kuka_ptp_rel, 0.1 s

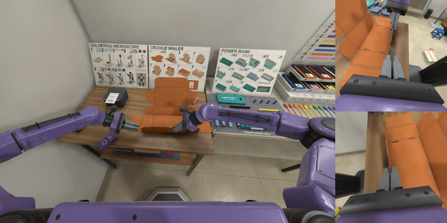R joints 90 50 71 112 -57 -42 147, 453 -43 870, 2 67 -74, 100 -3 0, 7. L joints 91 72 65 108 -12 -54 98, 448 166 894, 0 -87 -48, -100 0 -1, 8. Torso joints 726. Base. Head 0 52. Camera 125 1 1436, 62 0 -78, 0 -100 0

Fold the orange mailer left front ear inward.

R: GRIP(0.4)
L: PTP_REL {A1 3.19, A2 -0.66, A3 -1.67, A4 1.77, A5 -5.71, A6 -0.22, A7 6.47}
L: GRIP(6.8)
